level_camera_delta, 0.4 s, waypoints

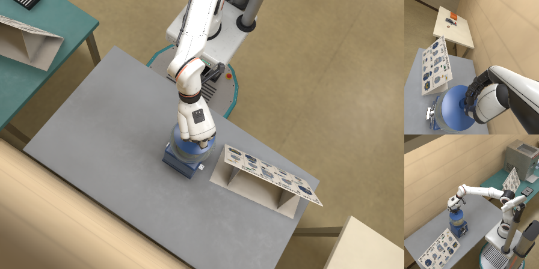R 138 1095 342, -3 99 10, 40 11 -91, 21, tips 20 44 176, 34 85 178, 9 87 177, -14 61 80, -31 59 72. Base. Camera 2263, 13 95 28, 99 -14 0

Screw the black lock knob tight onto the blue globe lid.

R499502501500554501485t504525492i498488496m499485493r499500500l501500501 B500500500
